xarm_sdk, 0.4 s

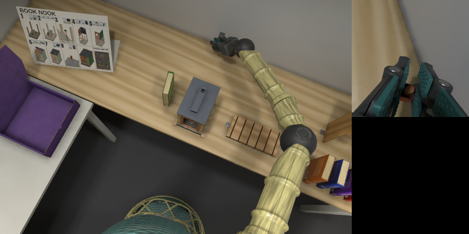R 1043 -12 84, 41 54 -73, 80 -60 0, 15. Base. Camera 251 -23 1332, 28 8 -96, 27 -96 0
arm.set_servo_cartesian([1043.3, -12.0, 83.6, 179.8, -43.1, 53.1])
arm.set_gripper_position(112)
base.move(0.0, 0.0, 0.0)

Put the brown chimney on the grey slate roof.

arm.set_servo_cartesian([985.8, -31.9, 163.3, 179.8, -42.8, 57.4])
arm.set_gripper_position(0)
base.move(0.1, 0.0, 0.0)
